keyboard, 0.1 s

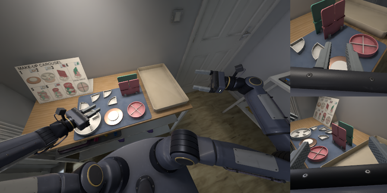R 278 365 385, -93 13 35, 34 -6 94, 110. L -275 474 266, 51 35 78, 82 6 -57, 26. Base. Camera 689, 0 81 59, 100 0 0

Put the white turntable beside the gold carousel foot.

L> a3 f9 w1 k3 q3
